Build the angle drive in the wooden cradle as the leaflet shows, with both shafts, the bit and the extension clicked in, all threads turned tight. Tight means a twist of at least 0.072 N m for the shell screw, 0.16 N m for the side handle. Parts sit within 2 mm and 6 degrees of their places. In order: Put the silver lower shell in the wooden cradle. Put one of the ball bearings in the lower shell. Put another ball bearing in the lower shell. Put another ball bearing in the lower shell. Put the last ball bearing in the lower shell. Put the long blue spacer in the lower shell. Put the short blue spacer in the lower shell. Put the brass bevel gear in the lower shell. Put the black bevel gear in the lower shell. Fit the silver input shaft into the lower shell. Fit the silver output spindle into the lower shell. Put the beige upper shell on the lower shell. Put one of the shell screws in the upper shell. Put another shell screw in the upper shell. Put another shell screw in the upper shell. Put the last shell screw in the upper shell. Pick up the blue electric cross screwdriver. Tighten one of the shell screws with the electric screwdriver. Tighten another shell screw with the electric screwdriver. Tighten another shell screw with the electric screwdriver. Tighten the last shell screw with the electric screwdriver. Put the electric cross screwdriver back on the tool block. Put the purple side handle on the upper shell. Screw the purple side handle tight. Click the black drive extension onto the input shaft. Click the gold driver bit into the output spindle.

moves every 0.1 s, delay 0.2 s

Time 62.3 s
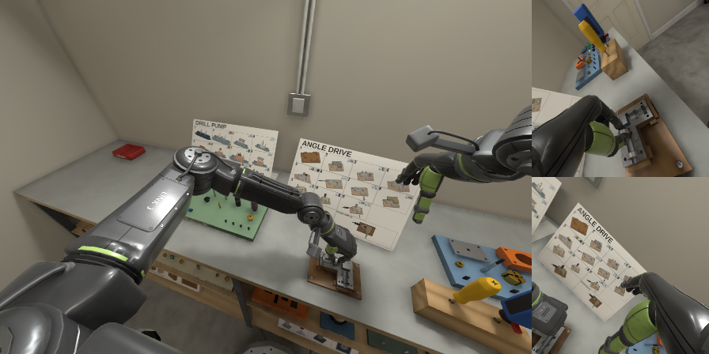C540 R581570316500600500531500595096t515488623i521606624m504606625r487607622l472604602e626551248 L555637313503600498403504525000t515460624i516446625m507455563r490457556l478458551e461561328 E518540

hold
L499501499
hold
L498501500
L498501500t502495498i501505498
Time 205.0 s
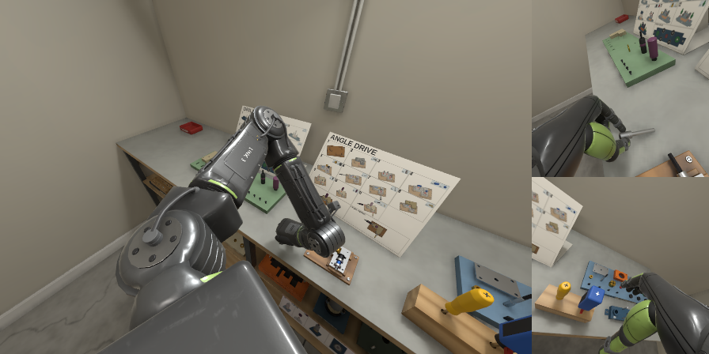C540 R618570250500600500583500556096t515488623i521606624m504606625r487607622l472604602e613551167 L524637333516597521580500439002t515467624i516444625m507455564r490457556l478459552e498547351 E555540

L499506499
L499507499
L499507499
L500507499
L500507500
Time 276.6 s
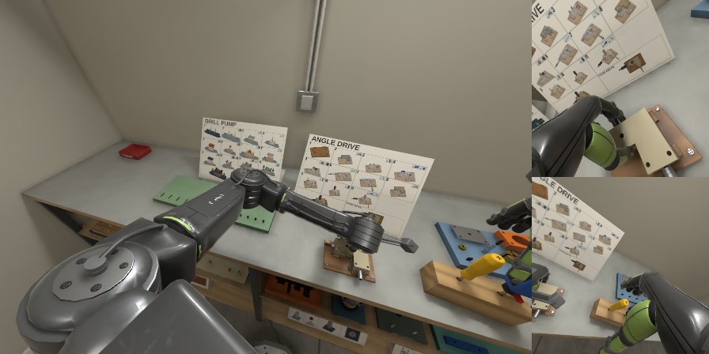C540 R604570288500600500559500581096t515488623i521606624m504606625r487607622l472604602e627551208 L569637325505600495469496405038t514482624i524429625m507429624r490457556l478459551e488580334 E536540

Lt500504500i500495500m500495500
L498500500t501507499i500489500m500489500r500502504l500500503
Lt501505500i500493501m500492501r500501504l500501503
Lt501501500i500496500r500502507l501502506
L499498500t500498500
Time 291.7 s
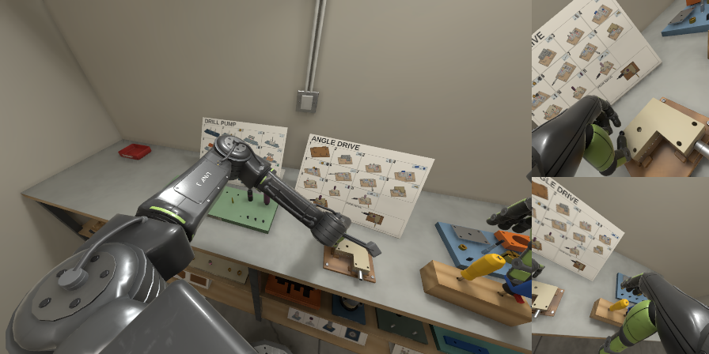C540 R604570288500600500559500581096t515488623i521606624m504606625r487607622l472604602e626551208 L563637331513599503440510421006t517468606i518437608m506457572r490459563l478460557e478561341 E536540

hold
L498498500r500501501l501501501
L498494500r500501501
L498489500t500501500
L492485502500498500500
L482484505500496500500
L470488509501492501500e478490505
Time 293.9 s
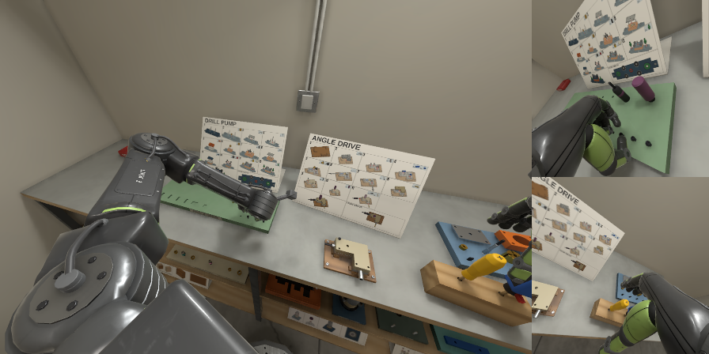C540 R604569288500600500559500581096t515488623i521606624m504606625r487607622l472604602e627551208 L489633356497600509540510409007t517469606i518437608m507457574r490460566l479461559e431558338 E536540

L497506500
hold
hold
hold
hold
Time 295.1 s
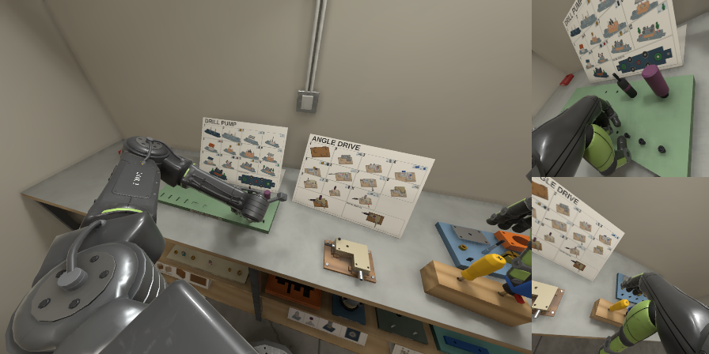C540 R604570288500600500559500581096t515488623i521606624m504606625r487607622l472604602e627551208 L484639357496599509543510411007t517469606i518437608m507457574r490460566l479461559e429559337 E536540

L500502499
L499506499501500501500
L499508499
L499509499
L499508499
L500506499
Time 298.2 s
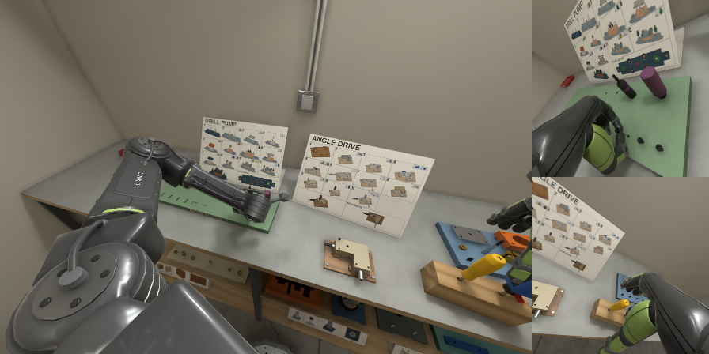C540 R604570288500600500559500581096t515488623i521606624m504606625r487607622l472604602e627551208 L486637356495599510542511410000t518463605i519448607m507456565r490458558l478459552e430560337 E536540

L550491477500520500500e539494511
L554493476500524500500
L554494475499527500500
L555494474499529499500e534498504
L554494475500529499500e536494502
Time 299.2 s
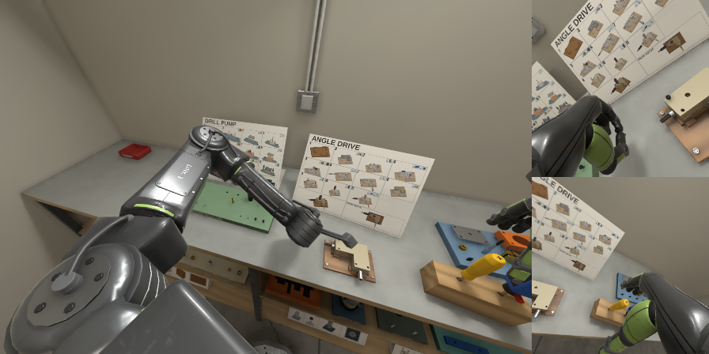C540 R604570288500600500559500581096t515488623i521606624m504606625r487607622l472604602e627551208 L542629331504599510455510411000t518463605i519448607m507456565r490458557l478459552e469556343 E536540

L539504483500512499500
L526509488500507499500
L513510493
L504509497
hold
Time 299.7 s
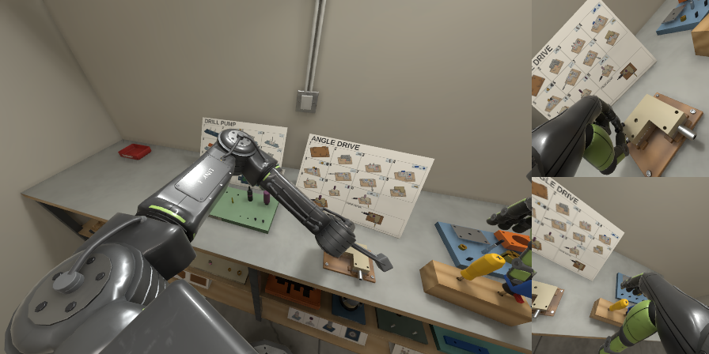C540 R604570288500600500559500581096t515488623i521606624m504606625r487607622l472604602e626551208 L560632323506599509438510422000t518463605i519448607m507456565r490458557l478459552e481557340 E536540

hold
hold
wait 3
L498499500
L498499501
hold
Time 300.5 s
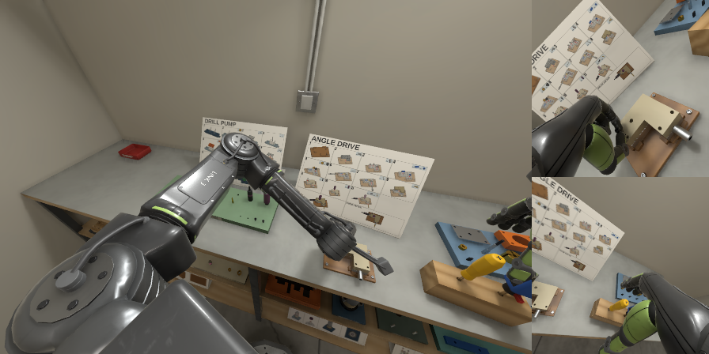C540 R604570288500600500559500581096t515488623i521606624m504606625r487607622l472604602e626551208 L561634323506599509438511422000t518463605i519448607m507456565r490458557l478459552e483559339 E536540

hold
hold
L498502498498500497500
L497505496497500495500
L497504498
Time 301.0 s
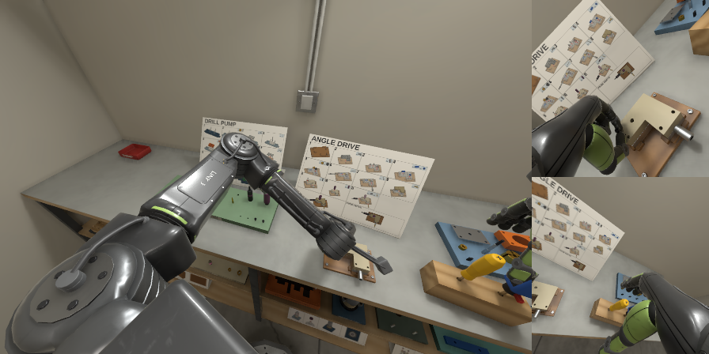C540 R604570288500600500559500581096t515488623i521606624m504606625r487607622l472604602e626551208 L561634323507599508438511422000t518463605i519448607m507456565r490458557l478459552e483559339 E536540

L499502501
L499502502
L499502501
L499502500
L499502500
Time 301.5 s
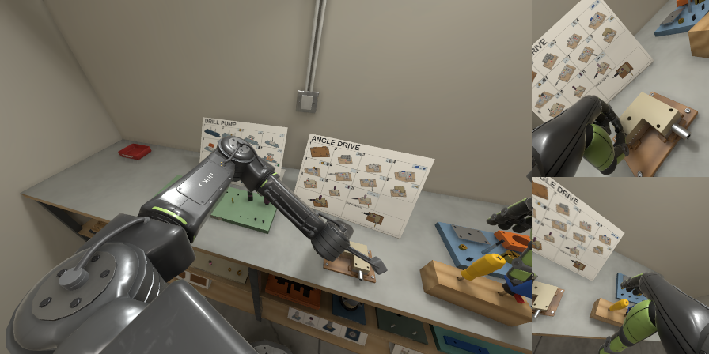C540 R604570288500600500559500581096t515488623i521606624m504606625r487607622l472604602e626551208 L560636323510599506439511422000t518463605i519448607m507456565r490458557l478459552e480561340 E536540

hold
hold
hold
L499500499
Lt501498499
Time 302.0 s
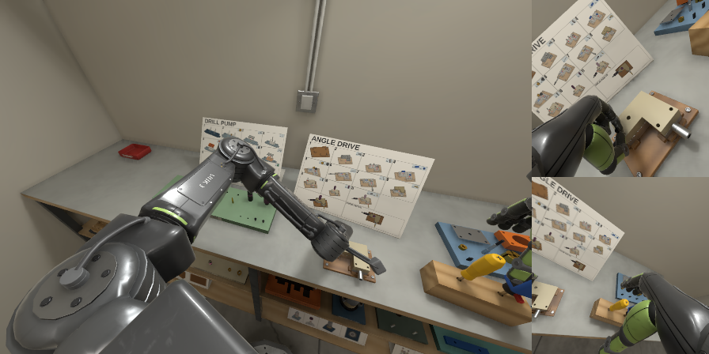C540 R604570288500600500559500581096t515488623i521606624m504606625r487607622l472604602e626551208 L560637323510599506439511422000t518463605i519448607m507456565r490458557l478459552e480562340 E536540

Lt500499500i500501500
Lt500501500i500499500
Lt500503500i500497500
Lt500505501i499495499
Lt500506501i499492500m500502503r500501504l500501502
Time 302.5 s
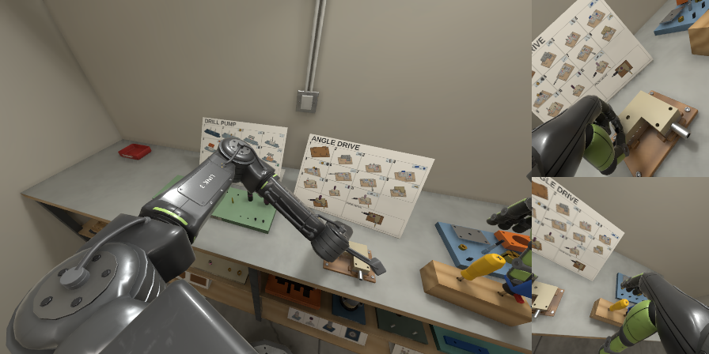C540 R604570288500600500559500581096t515488623i521606624m504606625r487607622l472604602e626551208 L560637323510599506439511422000t518464606i519447608m507456565r490458557l478459552e481562340 E536540

Lt500502500m500500506l501503503
Lm500500506l501503504
Lm499500506r500500502
Lr500500502l500500502
Lm500500502r500500502l500500502
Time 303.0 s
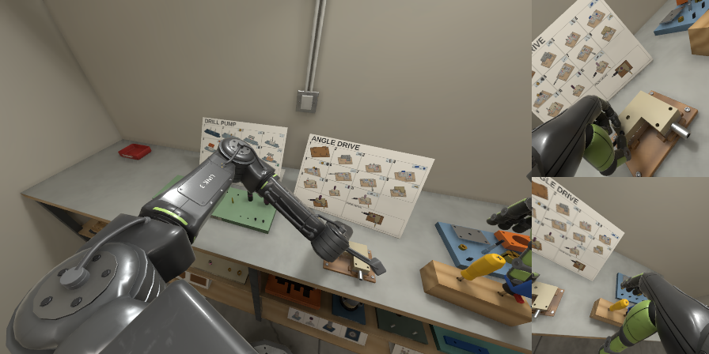C540 R604570288500600500559500581096t515488623i521606624m504606625r487607622l472604602e626551208 L560637323510599506439511422006t518468606i518438607m507456571r490459561l479462556e481562340 E536540

Lr500500502
Lr500500502
Lm500500501r500500502l500499501
L498494500
L497488501t500501500i500499500r500501501l500499501e499489501
L490484504500498500500
L480485507500496500500
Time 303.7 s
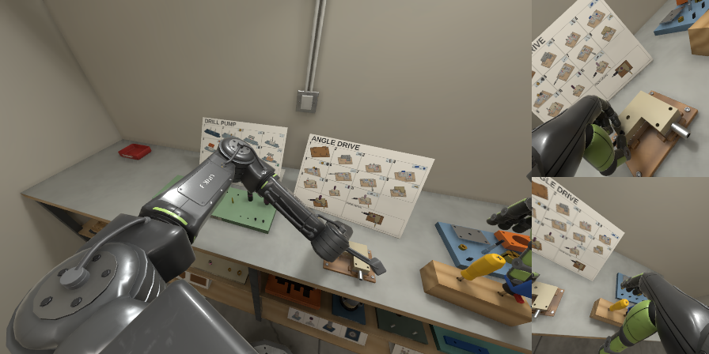C540 R604570288500600500559500581096t515488623i521606624m504606625r487607622l472604602e626551208 L560636323510599506439511422005t518468606i518438608m506457574r490459565l479461559e480562340 E536540

L467489513500492500500
L457494519500488500500e466496506
L449498523500483501500e465497504
L445500524500479502500e465500502
L443501525500476502500e462501501
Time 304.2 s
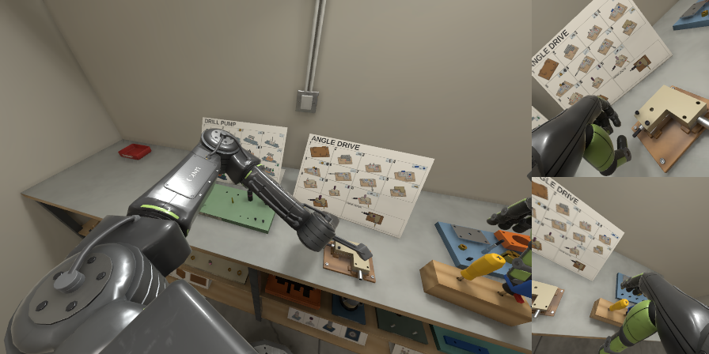C540 R604570288500600500559500581096t515488623i521606624m504606625r487607622l472604602e626551208 L548630329510599507448511415006t518469606i518437608m506457574r490460566l478461559e469557343 E536540

L443502525501475502500e464502499
L444502525501475502500e464503497
L444503524500476502500e463501495
L444503524500478502500e462501492
L447504523500481501500e462500490
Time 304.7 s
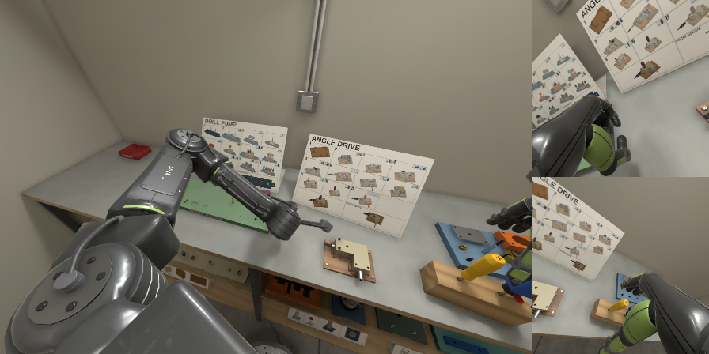C540 R604570288500600500559500581096t515488623i521606624m504606625r487607622l472604602e627551208 L519631342504599511488511401007t518469606i518437608m506457574r490460566l478461559e449558343 E536540

L455508520500486501500e467501490
L466512515500491501500e477502492
L480512509e489504495
L490512503
L497507500
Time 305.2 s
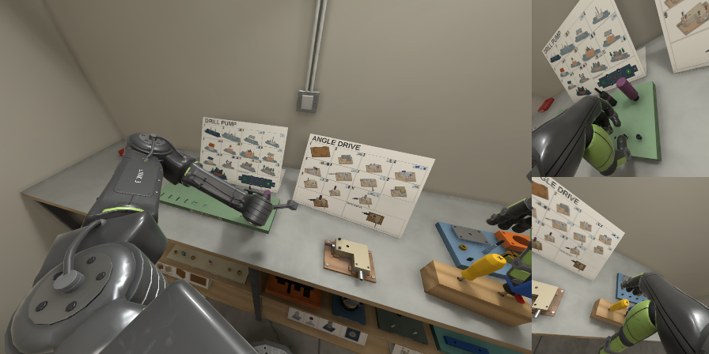C540 R604570288500600500559500581096t515488623i521606624m504606625r487607622l472604602e627551208 L493636355499599510519510402007t518469606i518437608m506457574r490460566l478461559e429558337 E536540

hold
hold
hold
hold
hold
L501499499
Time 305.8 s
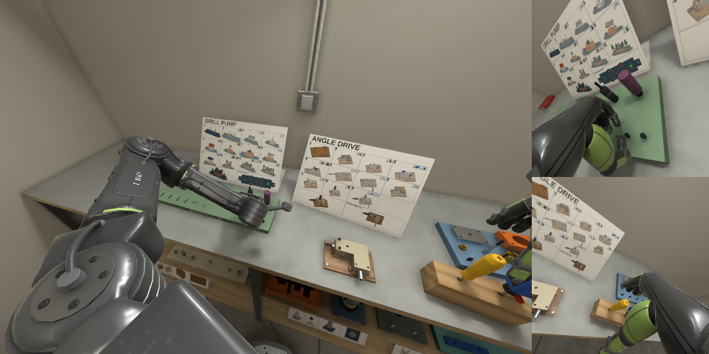C540 R604570288500600500559500581096t515488623i521606624m504606625r487607622l472604602e627551208 L491639355498599510519510402007t518469606i518437608m506457574r490460566l478461559e429559337 E536540

hold
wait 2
L499504498501499501500
L499510498
L500512499
L500510499
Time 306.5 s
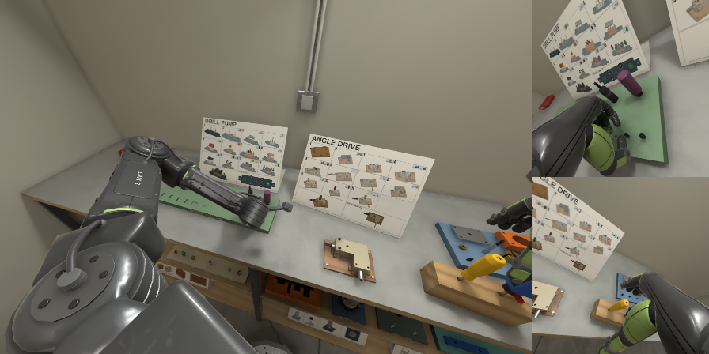C540 R604570288500600500559500581096t515488623i521606624m504606625r487607622l472604602e627551208 L491640355498599511519511402007t518469606i518437608m506457574r490460566l478461559e430560338 E536540

L499506499
hold
Lt500501501
Lt500496501i500505500
hold
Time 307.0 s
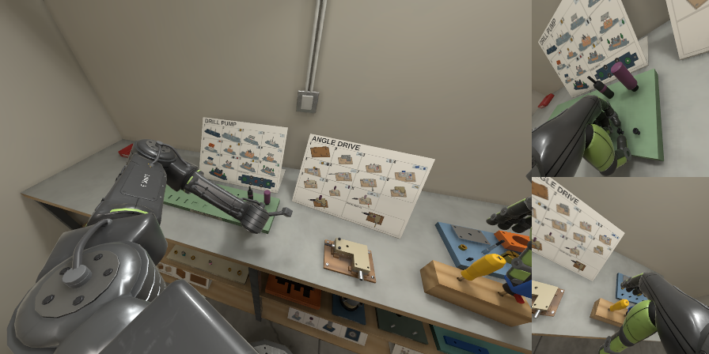C540 R604570288500600500559500581096t515488623i521606624m504606625r487607622l472604602e627551208 L491644355497599511519511403006t518469606i518437608m506457574r490460566l478461559e432562338 E536540

Li501505500
Lt500498500i501505500
Lt500498500i501505500
Lt500502500i500500499
Lt500500498i500501498m500500498r500500499l501500499
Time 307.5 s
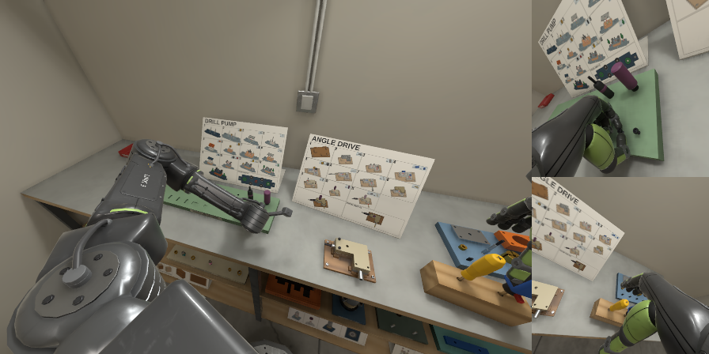C540 R604570288500600500559500581096t515488623i521606624m504606625r487607622l472604602e627551208 L491644355497599511519511403000t518465606i519444608m506457574r490460566l478461559e431562338 E536540

Lt500498498i500502498m500500497r500500497l501500497
L500499499i500503499m500500497
Lt500499500i500502500m500500497r500500497l500500497
Lt500499500m500500497r500500497
Lm500500497r500499498l500499498
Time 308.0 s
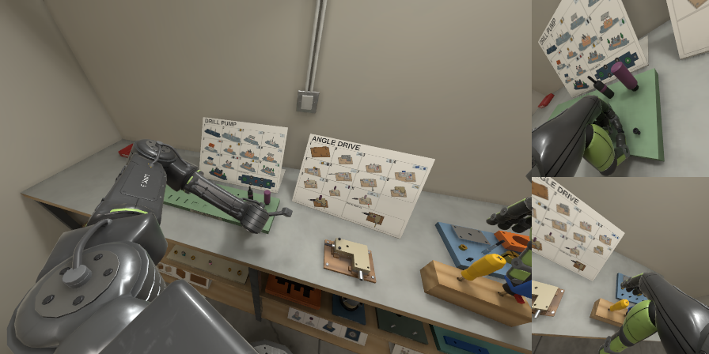C540 R604570288500600500559500581096t515488623i521606624m504606625r487607622l472604602e627551208 L491644355497599511519511403000t518465605i519445607m507457571r490460563l479461557e432562338 E536540

Lt500498500l500499499
L500498499
L500495499
L500492499i501502499
L500489499
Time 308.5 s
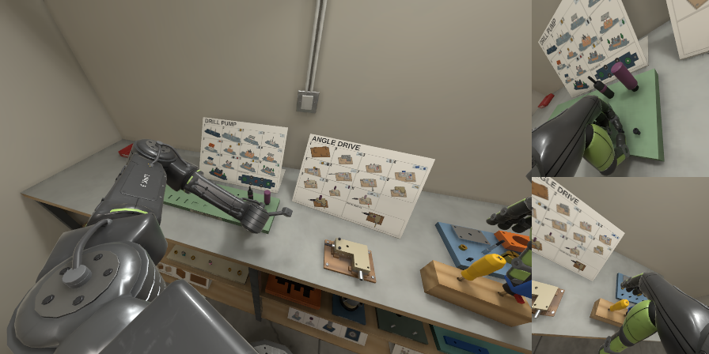C540 R604570288500600500559500581096t515488623i521606624m504606625r487607622l472604602e627551208 L491644355497599511519511403000t517464606i519445608m507457568r490459561l479460554e431562338 E536540

L501488499
L506484496500501500500
L513481492500503500500
L526483484500508500500e520494507
L539487478500513500500e533496510
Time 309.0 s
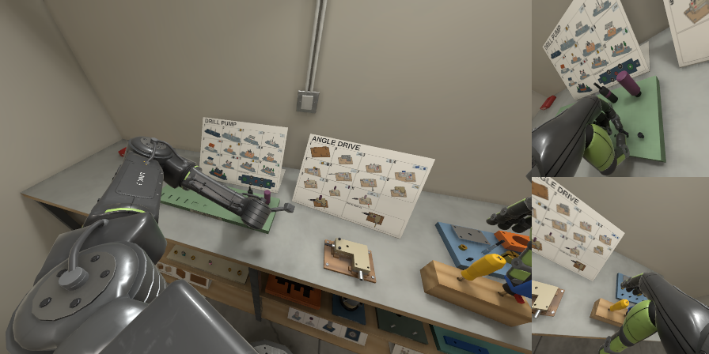C540 R604570288500600500559500581096t515488623i521606624m504606625r487607622l472604602e627551208 L493638354498599511518511402000t517464606i519445607m507457568r490459561l479460554e431560338 E536540

L549490473500519500500i499501500e538496511
L553493470500524500500t500497501i500503501m500500506r500500505l500501505e540497509
L555493469500527500500t500496501e539497507
L554494468499529500500t500496501e536498504
L553494469499530499500t500498500i500501500e533495502
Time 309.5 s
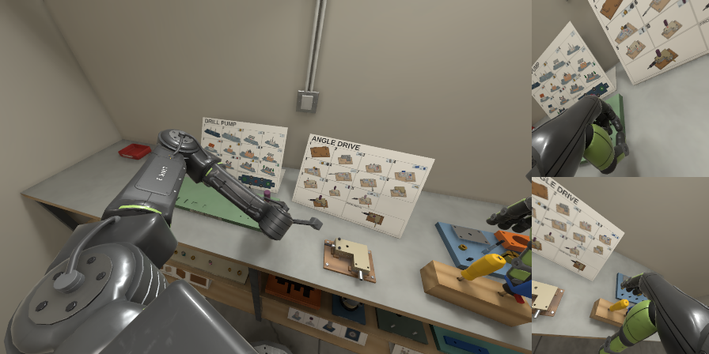C540 R604570288500600500559500581096t515488623i521606624m504606625r487607622l472604602e627551208 L519632339501599511481511403000t517461607i519448608m507457573r490460565l478461558e451557343 E536540

L549495472499528499500t500498498i500503498m500500499l501500499e531495500
L529497483500517499500m500500497r500500497l501500498e518496500
Ll500500497e504498500
Lm500500497r500500497
Lr500499498l500499498
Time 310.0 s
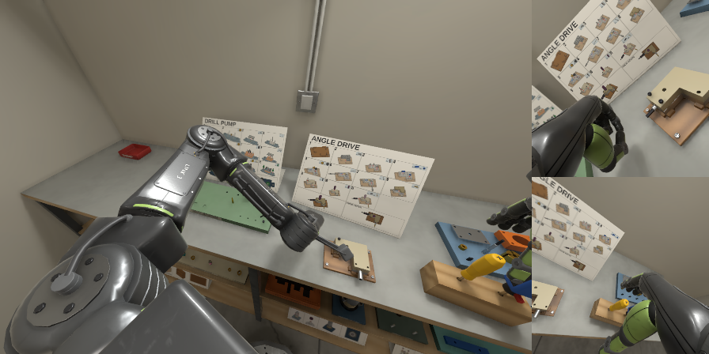C540 R604570288500600500559500581096t515488623i521606624m504606625r487607622l472604602e626551208 L538630328505599510447511416000t517460606i519449608m507457572r490459564l479461558e463555343 E536540

L498497500500500500500m500500498
L498493500r500499499
L493490504500497500500i500501499
L483491509500493500500t500502500i499497500m500500502r500501501l500501501
L472495515500488500500t500507501i499491500m499500505r500502503l500502503
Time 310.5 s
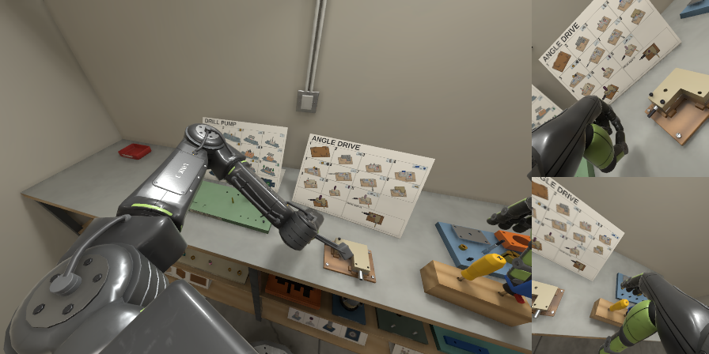C540 R604570288500600500559500581096t515488623i521606624m504606625r487607622l472604602e627551208 L538628329505599510447511416000t517460606i519449608m507457569r490458561l479460555e463555343 E536540

L463501521500482500500t500508501i498489500m499500505r500501505l500501504e475500499
L457506525500476500500t500506500i499492500m500500502r500500502l500500502e473503499
L454508527500471500500m500500501r499500502l500500501e474506498
L453509528500470500500e475508496
L454509527500473500500r500500501e473505495
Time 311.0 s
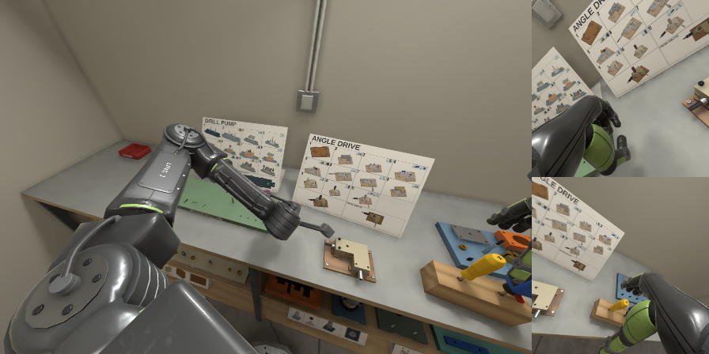C540 R604570288500600500559500581096t515488623i521606624m504606625r487607622l472604602e627551208 L518629341502599510482511402006t517468606i518437607m506457574r490460565l478461559e448555343 E536540

L460511523500477500500
L469514517500484501500
L480516511500490501500
L490514505
L496510501501499500500
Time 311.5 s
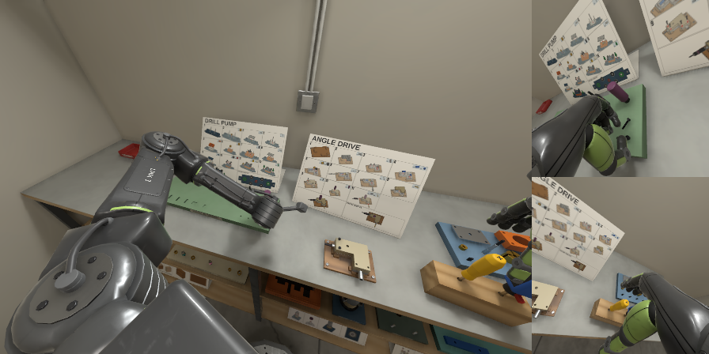C540 R604570288500600500559500581096t515488623i521606624m504606625r487607622l472604602e627551208 L500636352498600510518510402007t517469606i518437608m506457574r490460566l478461559e438559340 E536540

hold
L500500499
hold
hold
L500504499
L501510498501500501500
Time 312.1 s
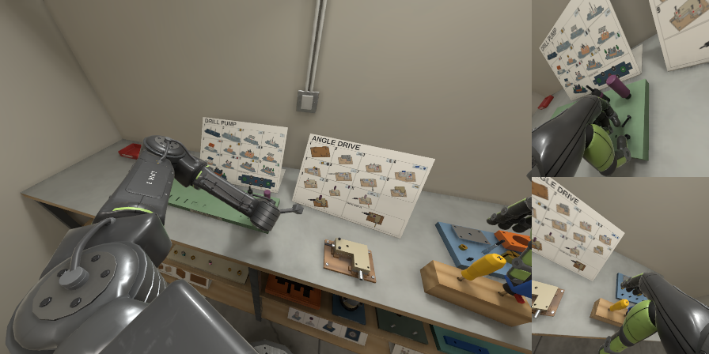C540 R604570288500600500559500581096t515488623i521606624m504606625r487607622l472604602e627551208 L499639353498599510519511402007t517469606i518437608m506457574r490460566l478461559e437560340 E536540

L500512498
L500510499e506504501
L499506499e505500501
Le501499501
hold
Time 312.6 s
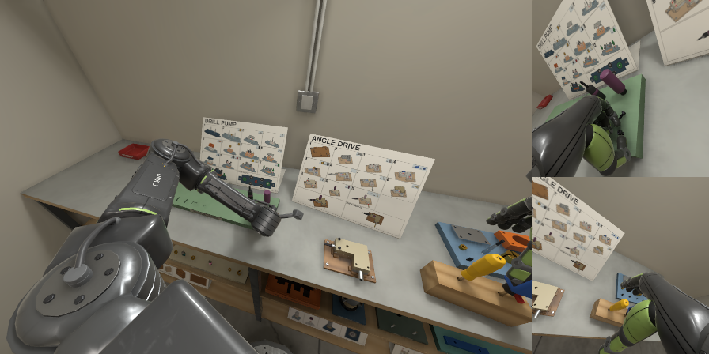C540 R604570288500600500559500581096t515488623i521606624m504606625r487607622l472604602e627551208 L499644353497599511519512403006t517469606i518437608m506457574r490460566l478461559e440563340 E536540

Lt500496501i500505500
hold
Li500505500
Li500505500
Lt500498500i500505500
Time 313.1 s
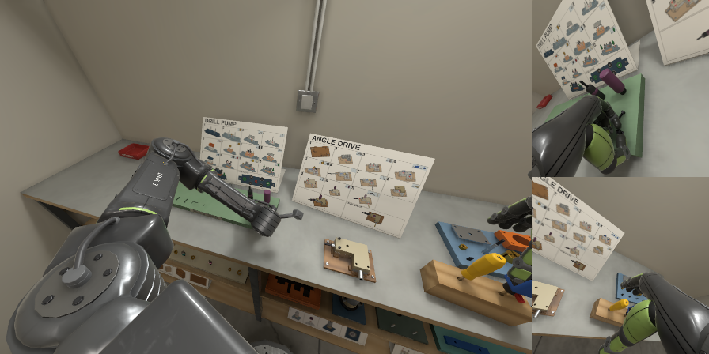C540 R604570288500600500559500581096t515488623i521606624m504606625r487607622l472604602e627551208 L499644353498599511519511402001t517465606i518441608m506457574r490460566l478461559e440562341 E536540

Lt500502500i500501499
Lt501500499i501502498m500500499r500500498l501499499
Lt501499499m500500497r500500497l501499497
Lt501497499i501503498r500500497
Li500503499m500500497r500500497l500500498
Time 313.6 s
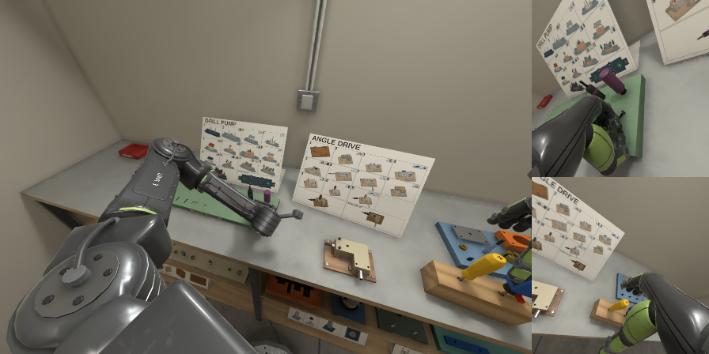C540 R604570288500600500559500581096t515488623i521606624m504606625r487607622l472604602e627551208 L499644353497599511519511402000t518465605i519444607m506457573r490460565l479460558e440562341 E536540

Lm500500497r500500497l500500498
L500499500t500499500m500500497r500500497l500500498
Lt500500501i500501500m500500497r500499498l500499498
Lm500499499
hold
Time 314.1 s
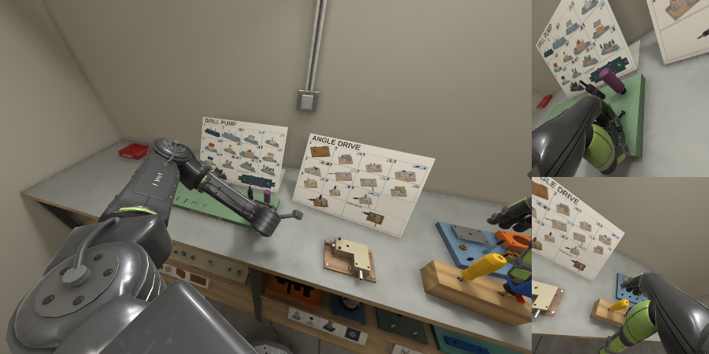C540 R604570288500600500559500581096t515488623i521606624m504606625r487607622l472604602e627551208 L499644353497599511519511402000t518463605i519446607m506457568r490460560l479460554e440562341 E536540

Lt500499500i500501500l500500501
hold
Li500502500
hold
Lt500499500
hold
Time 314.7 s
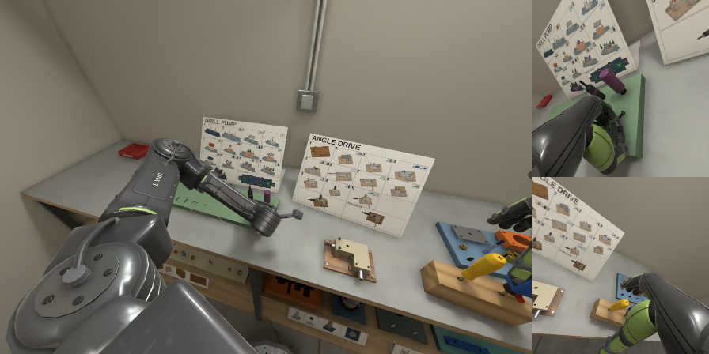C540 R604570288500600500559500581096t515488623i521606624m504606625r487607622l472604602e627551208 L499644353497599511519511403000t518463605i519447608m506456567r490459560l478459555e440562341 E536540

Lt500498500
hold
Li500502499r499500501
hold
L500499499
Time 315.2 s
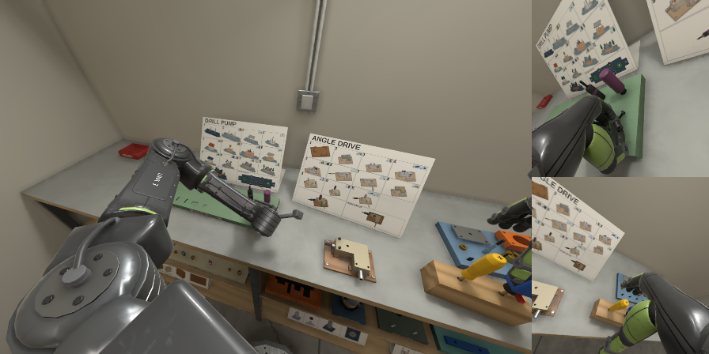C540 R604570288500600500559500581096t515488623i521606624m504606625r487607622l472604602e627551208 L499644353497599511519511403000t517462606i519447608m506456567r490459560l478459555e440562341 E536540

L500496499
L500492499
L500489499
L500487499
L505484496500501500500
L513481492500503500500
